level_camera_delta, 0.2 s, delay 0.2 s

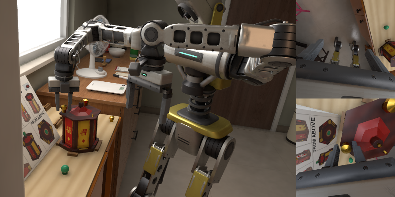R -278 464 1029, 1 100 0, 94 -1 35, 33. L 29 300 702, 0 100 0, -75 0 66, 110. Base. Camera 1373, 4 35 94, 99 -12 0

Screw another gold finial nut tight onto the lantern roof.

R501500501499395501500 L500500500 B500500500
